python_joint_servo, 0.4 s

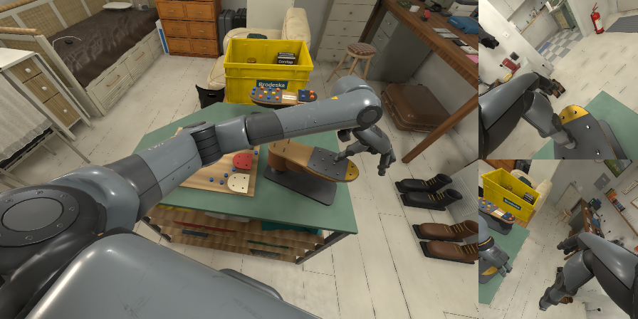R joints 62 90 -13 111 92 -100 38, 505 -335 1282, 0 0 -100, 100 0 0, 96, tips 17 -13 122, 29 106 123, 6 107 125, -18 107 121. L joints 63 13 -50 84 71 -70 -19, 539 -184 932, 1 -3 -100, -4 100 -3, 96, tips 17 12 122, 29 -106 124, 6 -107 125, -13 -40 67. Torso joints 617. Base. Head 21 53. Camera 120 27 1364, 57 22 -79, 36 -93 0
right.servo_j([1.080, 1.579, -0.226, 1.937, 1.605, -1.744, 0.667])
right.gripper.move(0.096)
right.move_thumb(0.017, -0.013, 0.122)
right.move_index(0.029, 0.106, 0.123)
right.move_middle(0.006, 0.107, 0.125)
right.move_ring(-0.018, 0.107, 0.121)
left.servo_j([1.102, 0.226, -0.878, 1.462, 1.241, -1.217, -0.329])
left.gripper.move(0.096)
left.move_thumb(0.017, 0.012, 0.122)
left.move_index(0.029, -0.106, 0.124)
left.move_middle(0.006, -0.107, 0.125)
left.move_ring(-0.013, -0.040, 0.067)
torso.move(0.617)
base.move(0.000, 0.000, 0.000)
head.move(0.369, 0.918)

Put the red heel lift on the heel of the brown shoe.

right.servo_j([1.082, 1.577, -0.227, 1.938, 1.604, -1.746, 0.669])
left.servo_j([1.061, 0.319, -0.843, 1.594, 1.216, -1.252, -0.236])
left.gripper.move(0.090)
left.move_thumb(0.017, 0.004, 0.124)
left.move_index(0.029, -0.102, 0.125)
left.move_middle(0.006, -0.102, 0.125)
left.move_ring(-0.013, -0.041, 0.067)
